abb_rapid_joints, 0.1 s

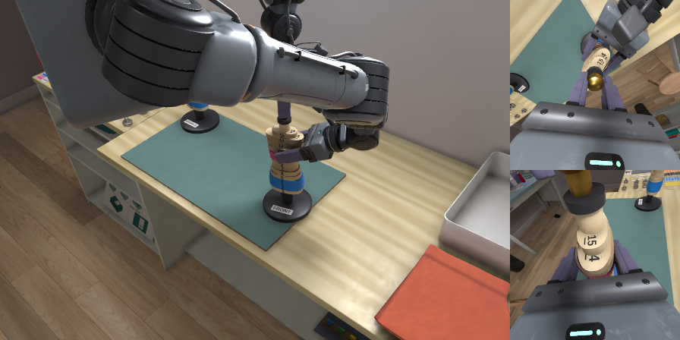R joints 62 -6 -123 44 -30 63 -158, 343 129 215, -67 61 -42, 67 74 0, 62. L joints 100 27 -126 123 -59 -8 -21, 346 134 333, 0 0 -100, -37 -93 0, 29. Torso joints 748. Base. Camera -22 -716 948, 24 72 -65, 93 -37 -7
T_ROB_R: MoveAbsJ [62.1,-5.6,-122.9,43.9,-30.2,63.1,-157.8], vmax, fine, tool0;
T_ROB_R: g_MoveTo 62.1;
T_ROB_L: MoveAbsJ [100.3,26.8,-125.5,123.1,-58.9,-8.2,-20.6], vmax, fine, tool0;
T_ROB_L: g_MoveTo 28.6;
Set_torso [747.8];
Set_base [0.0,0.0,0.0];

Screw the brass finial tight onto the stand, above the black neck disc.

T_ROB_R: MoveAbsJ [62.2,-5.5,-122.8,44.3,-30.3,62.9,-157.8], vmax, fine, tool0;
T_ROB_R: g_MoveTo 52.5;
T_ROB_L: MoveAbsJ [100.7,26.7,-125.8,123.3,-58.7,-7.9,-46.9], vmax, fine, tool0;
T_ROB_L: g_MoveTo 0.0;
Set_torso [746.6];
Set_base [0.1,0.1,0.0];
